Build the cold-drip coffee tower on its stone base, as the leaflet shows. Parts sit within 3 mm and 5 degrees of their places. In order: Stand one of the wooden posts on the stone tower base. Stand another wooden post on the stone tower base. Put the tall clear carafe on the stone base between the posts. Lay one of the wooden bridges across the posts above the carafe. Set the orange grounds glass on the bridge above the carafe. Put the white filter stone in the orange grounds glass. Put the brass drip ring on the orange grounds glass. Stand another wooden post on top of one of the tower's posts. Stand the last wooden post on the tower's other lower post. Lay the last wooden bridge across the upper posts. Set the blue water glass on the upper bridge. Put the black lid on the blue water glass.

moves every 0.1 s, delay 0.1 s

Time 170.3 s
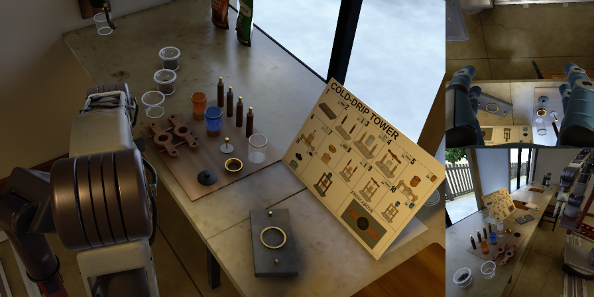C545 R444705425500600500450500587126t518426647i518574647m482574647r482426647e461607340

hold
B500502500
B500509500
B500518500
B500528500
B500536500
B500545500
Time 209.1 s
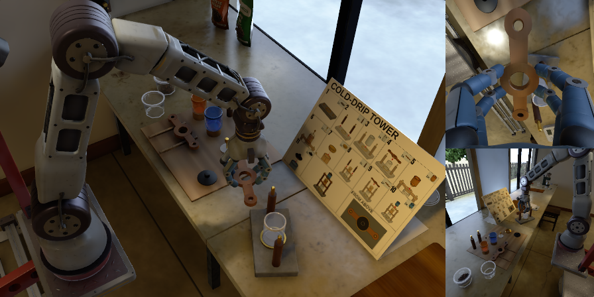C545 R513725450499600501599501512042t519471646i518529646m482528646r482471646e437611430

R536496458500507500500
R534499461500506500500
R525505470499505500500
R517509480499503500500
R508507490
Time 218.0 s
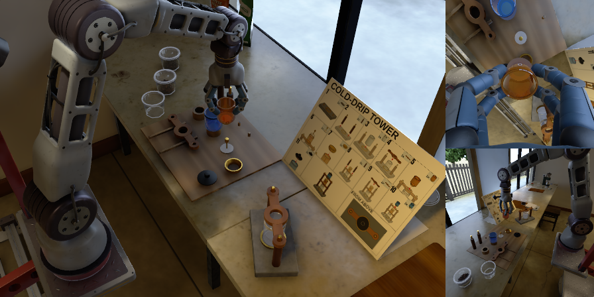C545 R501711501500600501600500501034t519474646i518525646m482524646r482475646e435613446

R523496445
R523498445
R523499444
R524501444
R523502444
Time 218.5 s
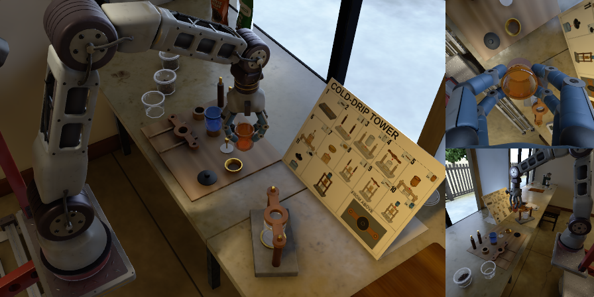C545 R513710473500600501600500501034t519474646i518525646m482524646r482475646e435611435

R523504445
R523506445
R523509446
R522511447
R519514455
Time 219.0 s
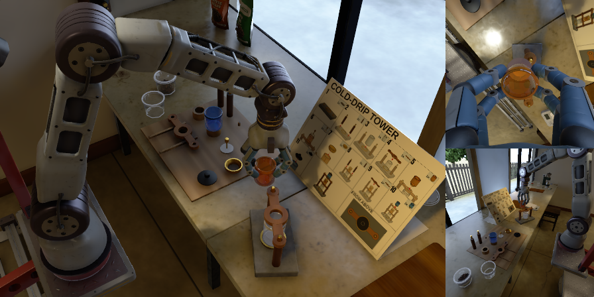C545 R524712444500600501600500501034t519474646i518525646m482524646r482475646e440611427

R513516468
R507513483
R503506493
hold
hold
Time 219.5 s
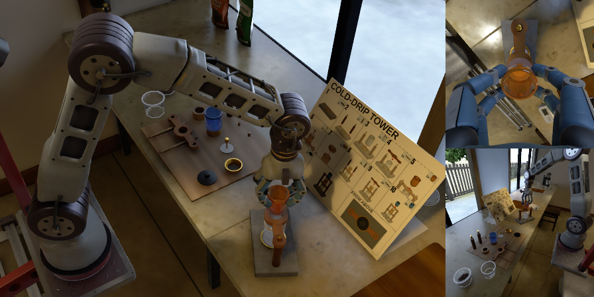C545 R529719429500600500600500501034t519474646i518525646m482524646r482475646e447614423

hold
R500504501500501500500
R500509501
R500515501
R499517500501500500500
R499512500
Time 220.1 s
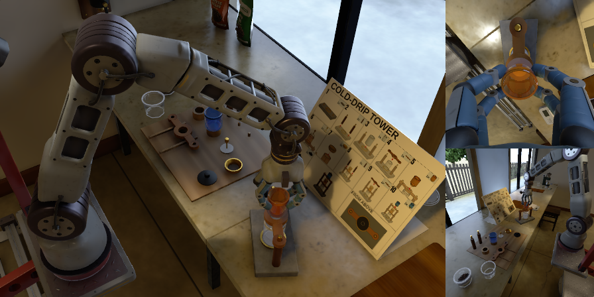C545 R530722430500600500600500500034t519474646i518525646m482524646r482475646e448614424

hold
R500500500t500516495i501479493m501479493r501521493
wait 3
Rt499508498i500489497m500489497r500511497
R501501499t499500500i500499500m500499500r500501500
Rt500499500i500501500m500501500r500499500
hold
